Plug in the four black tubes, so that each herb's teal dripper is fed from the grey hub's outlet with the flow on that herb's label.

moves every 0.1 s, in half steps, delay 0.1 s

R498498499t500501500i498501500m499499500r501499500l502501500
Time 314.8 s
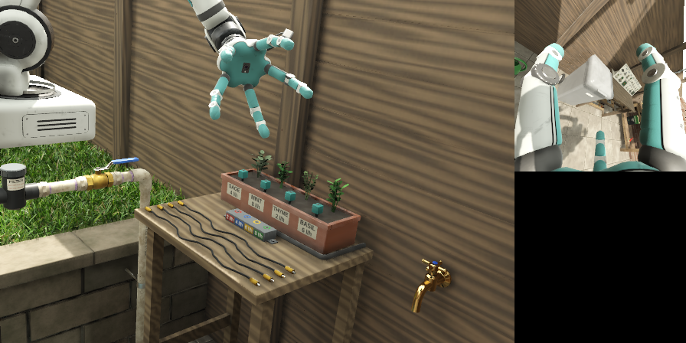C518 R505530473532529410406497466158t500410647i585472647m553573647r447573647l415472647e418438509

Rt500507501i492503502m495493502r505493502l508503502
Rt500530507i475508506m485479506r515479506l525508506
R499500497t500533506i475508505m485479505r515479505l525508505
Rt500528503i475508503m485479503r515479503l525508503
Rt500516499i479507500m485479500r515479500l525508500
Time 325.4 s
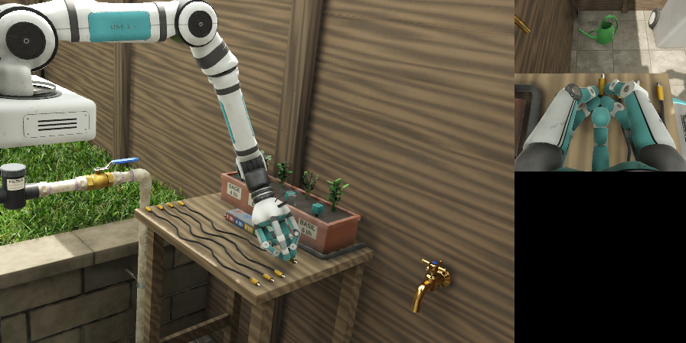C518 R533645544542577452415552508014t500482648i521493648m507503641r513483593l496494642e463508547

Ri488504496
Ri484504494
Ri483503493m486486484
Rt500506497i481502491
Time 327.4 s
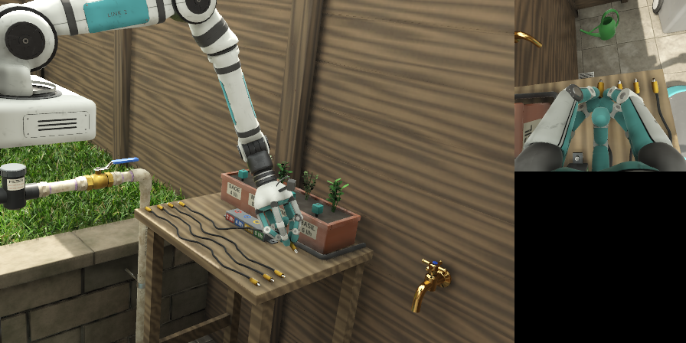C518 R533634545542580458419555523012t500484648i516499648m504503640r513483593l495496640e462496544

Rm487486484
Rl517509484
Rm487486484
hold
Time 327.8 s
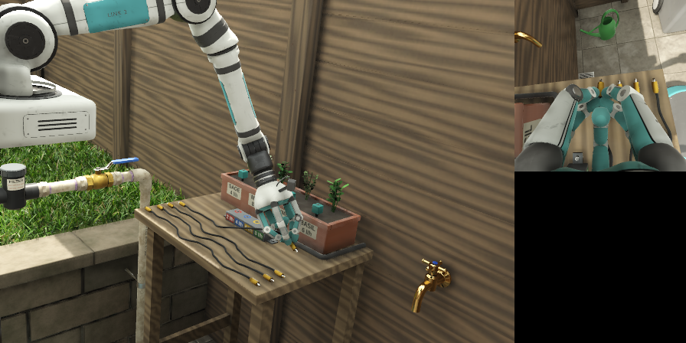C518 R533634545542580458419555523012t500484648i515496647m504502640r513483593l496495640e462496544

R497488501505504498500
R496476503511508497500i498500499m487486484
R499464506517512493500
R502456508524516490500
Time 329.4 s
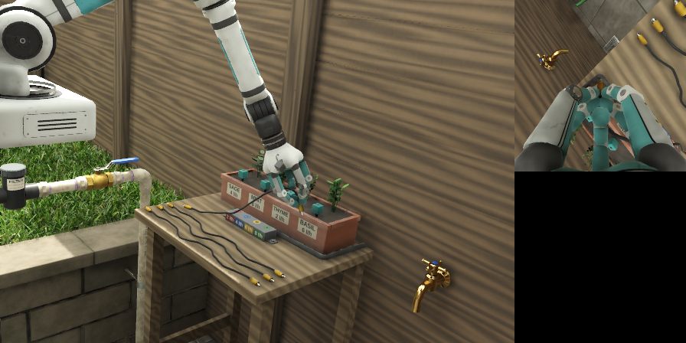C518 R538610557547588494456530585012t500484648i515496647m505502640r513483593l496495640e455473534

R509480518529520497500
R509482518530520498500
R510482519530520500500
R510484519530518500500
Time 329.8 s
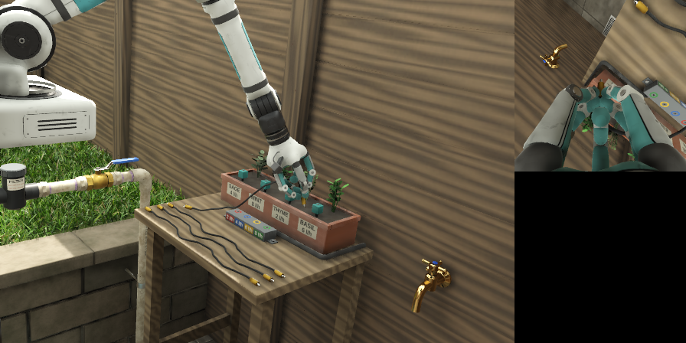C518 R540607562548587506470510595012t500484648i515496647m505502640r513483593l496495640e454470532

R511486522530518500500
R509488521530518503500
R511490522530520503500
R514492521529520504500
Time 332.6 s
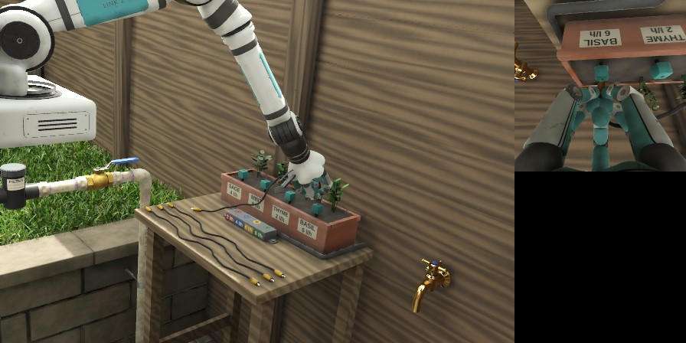C518 R555613582549576543512445583012t500484648i515496647m505502640r513483593l496495640e465487531

R500504500m487486484
R498506499i496500498
Ri494500498
R498504499i493501497m487486484
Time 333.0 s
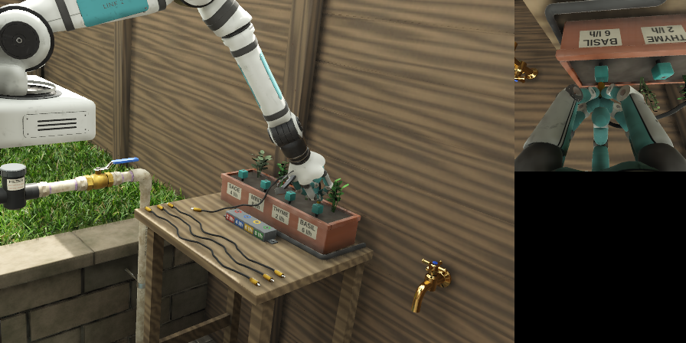C518 R555614583549576543512445583012t500484648i515495647m504502639r513483593l496495640e465487531

Ri492501497
Rt500502499i492501496
Rt500505497i491501496
R499502502492500502500t500508495i491501495
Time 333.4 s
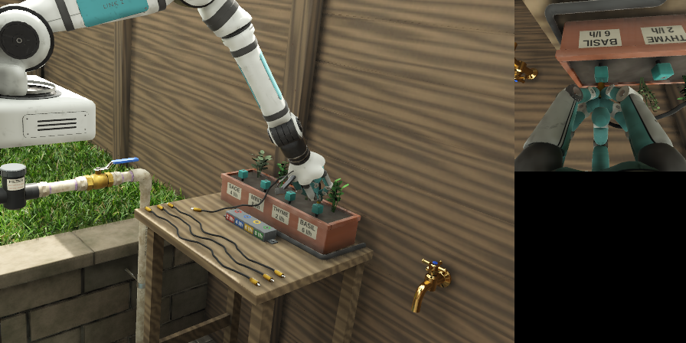C518 R555614583549576543512445583012t500484647i514495647m504502639r513483593l495496640e465488531

R499502506485500503500t500511493
R499502506486500501500t500505498m488486484l517508484
R498502504488500501500t500501500
Ri492501495
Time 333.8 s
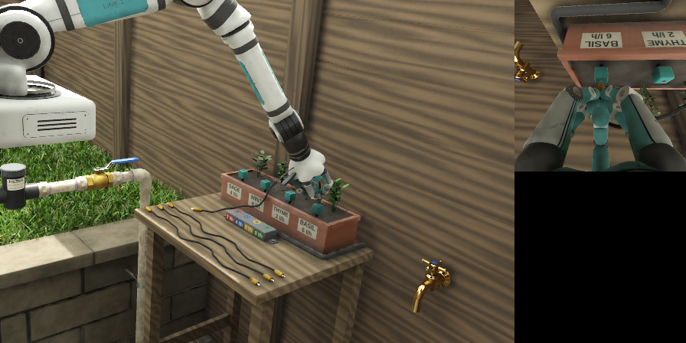C518 R555614584548579537513452587010t500486646i513496646m503503639r513483593l495496639e464487533

Rt500503498m488486484
Rt500508494i493501496
R499498497t500511491l517508484
Rt500513490i493502497m488486484
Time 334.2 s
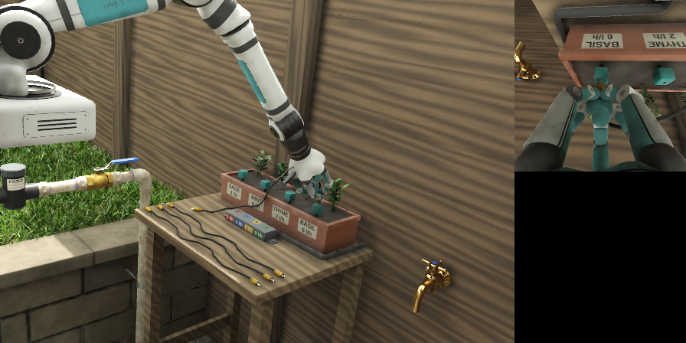C518 R555614584548580535513454588010t500485646i513495646m503503638r513483593l495496639e464487534

Rt500506497i494502498
R498498499t500503500m488486484
Rt500504499
Rt500504498
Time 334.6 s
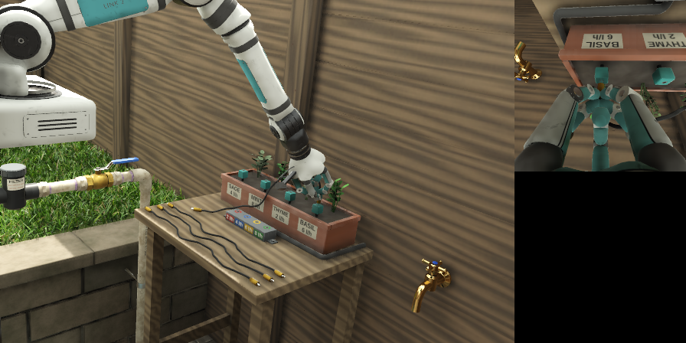C518 R555614584548581535513454588010t500486646i513496647m503503638r513483593l495496639e464487534

R498500499497500501500i495501498
R497500501495500502500t500503498i495501497
R497504501493500501500t500503499i496501497
R497506501493500501500t500502499
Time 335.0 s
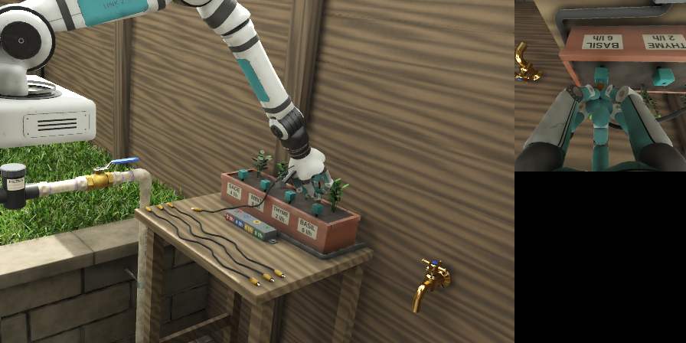C518 R555614584548582533513456589010t500486646i513496647m503503638r513483593l495496639e463487534

R500508500493500501500t500504498
R500512500t500509494i497501498m488486484
R498518499t500512491l517508484
R496520498t500512491i498500500m489486484l517508484
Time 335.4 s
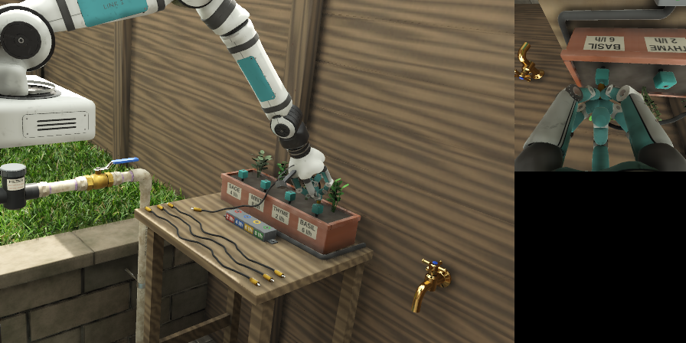C518 R555615584548583530513460591010t500486646i513496646m503503638r513483593l494496639e463488536

R495522497t500506497l517509484
R495526497t500504498i499498501m489485484l516510484
R495528497
R495532497i501499500
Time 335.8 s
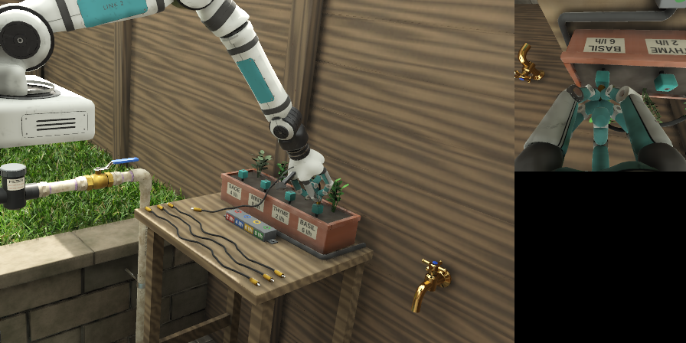C518 R555617584548583529513460591010t500487645i513496647m502504636r513483593l493497637e464489536

R496528498t500508493l517509485
R495532497i502501500
R496536495t500508493i501500500
R496540495t500504497
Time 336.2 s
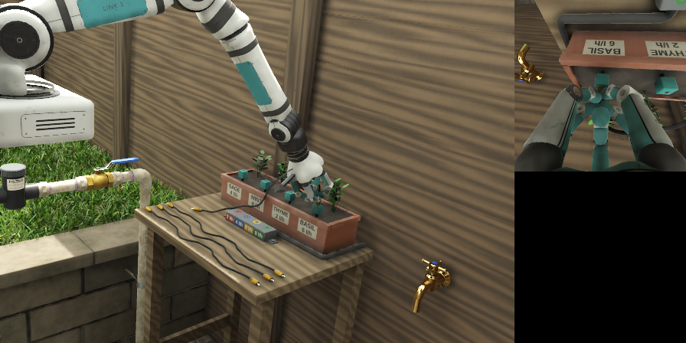C518 R555617584548582530513460591009t500490642i514496647m501506636r513483593l492499637e464490536

R503502499500500500500t500501501i499500500
R502500501499500502500
Rt500502500
Rt500507494
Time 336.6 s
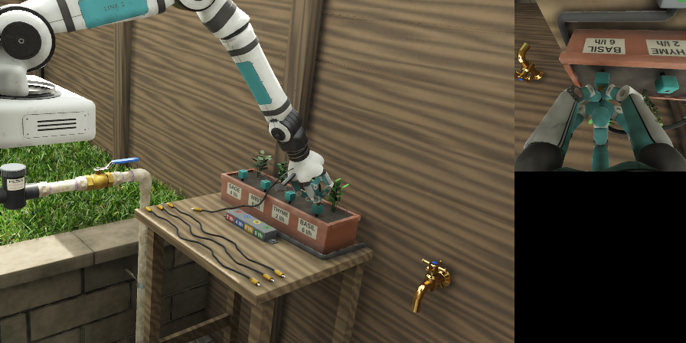C518 R555617584549582530513460591010t500488643i514496647m502505637r513483593l492498638e464490536

R497506496t500506494m490484484l517508484
hold
Rt500507494m490485484
Rt500504499
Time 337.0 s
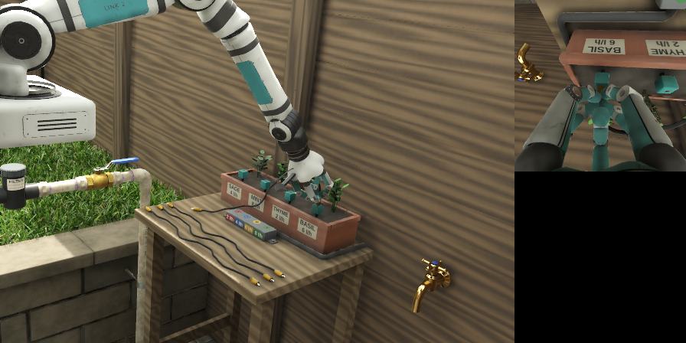C518 R555617584548582529513460591009t500489641i514496647m502505636r513483593l492498637e464489536

Rt500499501i504498500m494491493l514506492
R496506498501500503500t500482502i510496500m509511505l493497507
Rt500481502i510497500m508511504l492497508
Rt500484501i510497499m509511504l487495508
Rt500493500i512496500m506507505l491497506
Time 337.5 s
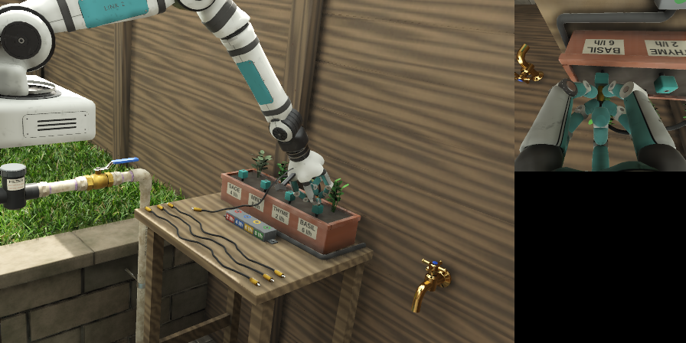C518 R555617584548583530513460591019t500479643i519494646m505510639r513483593l491497640e464490536

R497496496i512496501m502502505l496499503
Rt500499500i509497501m499497503l500500501
Rt500499501m499497502l502501499
Rt500498501m499497501
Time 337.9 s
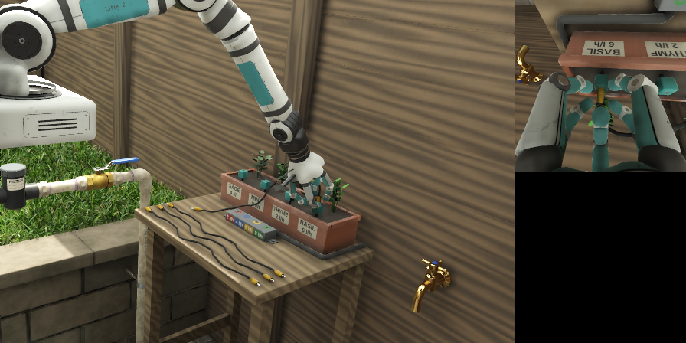C518 R555618584547583530513460591033t500468643i533489647m512518645r513483593l481494648e464490536

Rt500497502
Rt500496502
Rt500497502m500499501
hold
hold
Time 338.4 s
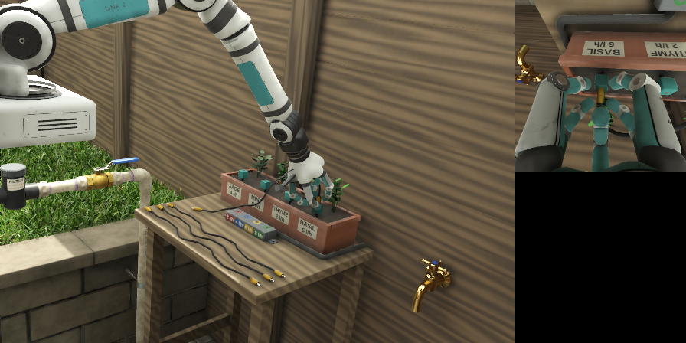C518 R555618584547583530513460591035t500464646i535488647m511515647r513483593l482494647e464490536

hold
hold
R496500498
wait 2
R483468489
R469438481
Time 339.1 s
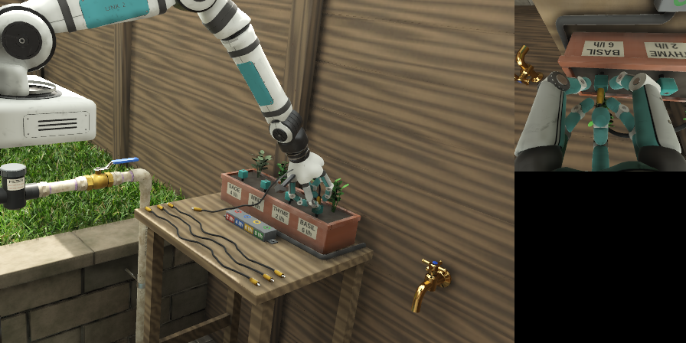C518 R555618584547583530513460591034t500463647i535488647m511514647r513483593l482494647e464490536

R458416480
R449416482500502500500
R438422492499510497500
R432436505500520496500
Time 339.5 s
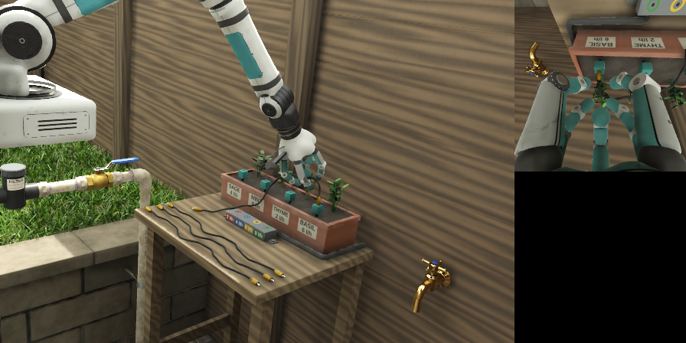C518 R546600580548583529514460590034t500463647i535488647m511514647r513483593l482494647e456474533

R436460514498524495500
R444482516495524497500
R449492518491524500500
R446496526490526502500
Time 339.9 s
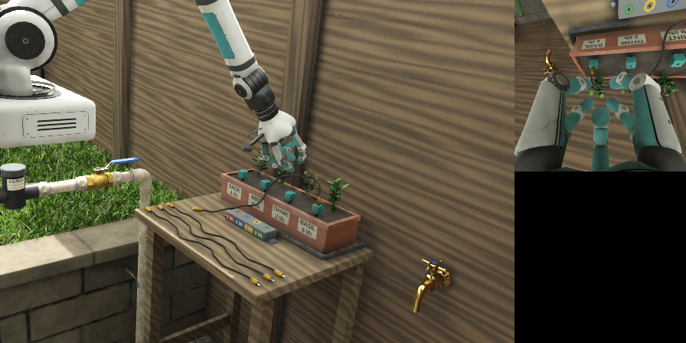C518 R534592583555581518528461588034t500463647i535488647m511514647r513483593l482494647e446463536

R440502532489526503500
R437510534488528510500
R435516538488530514500
R438522540490528519500
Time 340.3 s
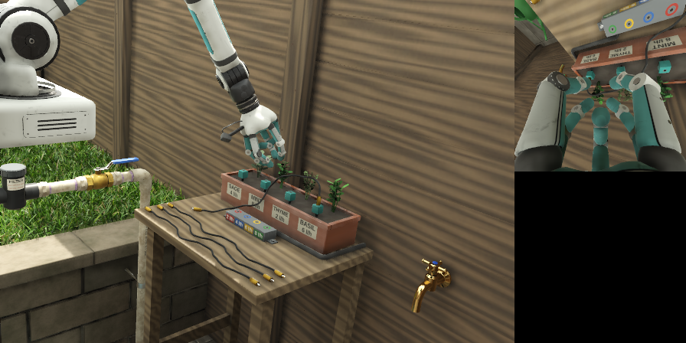C518 R521594590553585500547470583034t500463647i535488647m511514647r513483593l482494647e439463544

R441524539492526523500
R445526536493526526500
R447528535497524528500
R451530533498522529500
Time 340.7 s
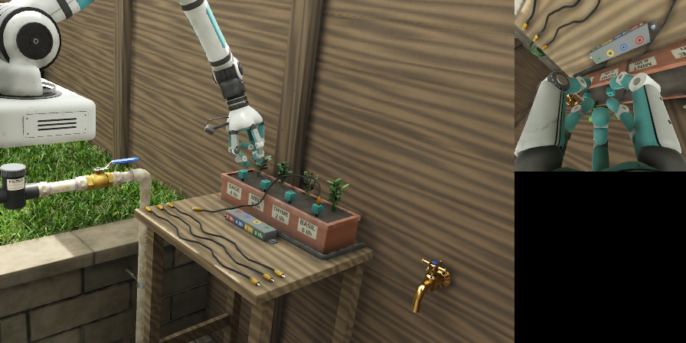C518 R508600598537592485566485573034t500463647i535488647m511514647r513483593l482494647e437468553

R454530532502520530500
R456532531504518531500
R460532529504516531500
R461532527505516532500
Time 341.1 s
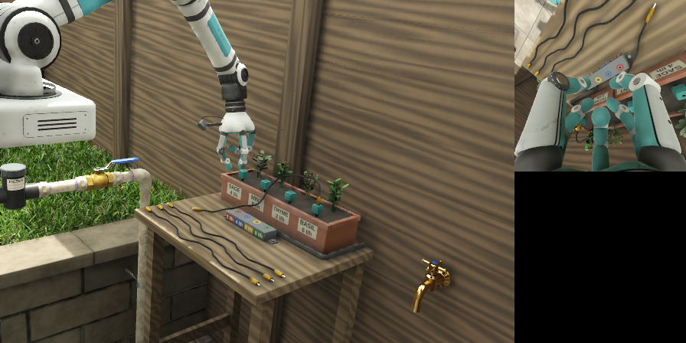C518 R497607606513598482578501563034t500463647i535488647m511514647r513483593l482494647e439476558

R464534526507516533500
R465536524507514533500
R465538522510512532500
R465540522510512532500
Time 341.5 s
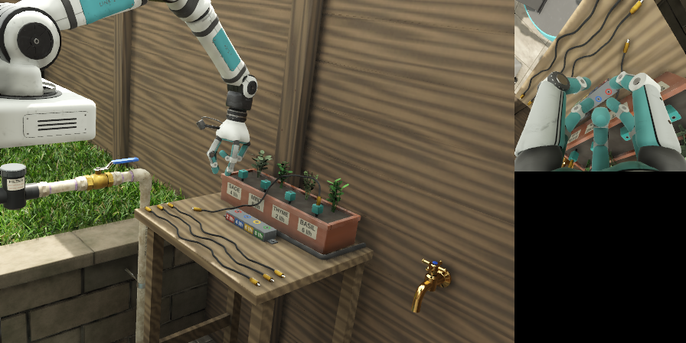C518 R488615612487598486582518555034t500463647i535488647m511514647r513483593l482494647e443487562

R465540522512512533500
R468544522513512532500
R471548521514512533500
R472554519514510533500
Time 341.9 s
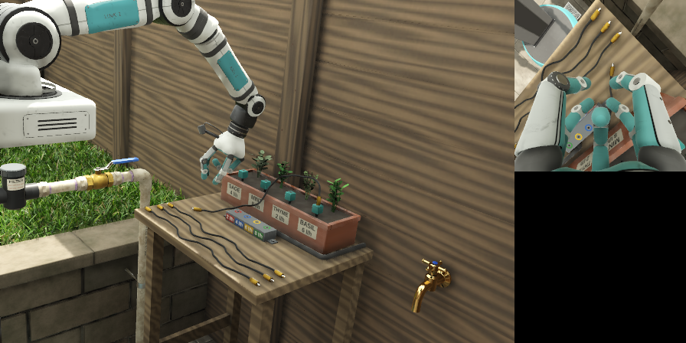C518 R481623617466594495581532550034t500463647i535488647m511514647r513483593l482494647e448499563

R474560515515510531500
R478562511513508523500
R486558506
R492540502
